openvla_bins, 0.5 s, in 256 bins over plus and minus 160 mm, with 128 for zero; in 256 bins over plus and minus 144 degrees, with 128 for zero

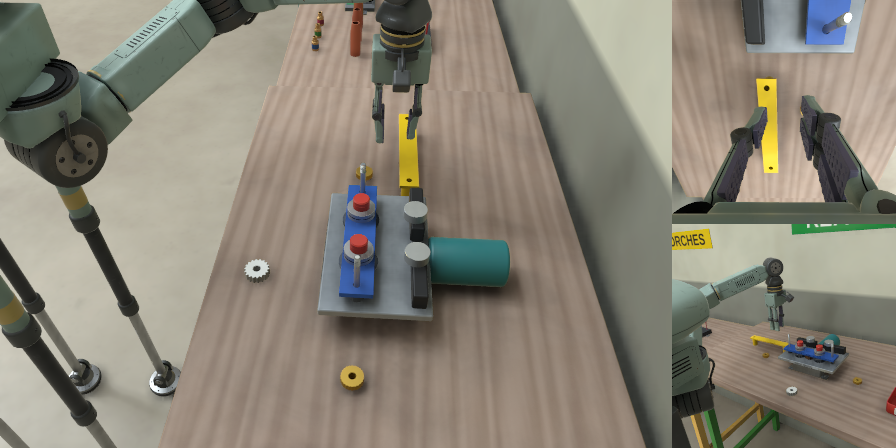R 97 -158 888, 2 70 71, -100 -4 7, 37. Base. Camera 670, -1 -71 -71

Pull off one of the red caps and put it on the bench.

92 169 54 128 128 128 79 128 128 128
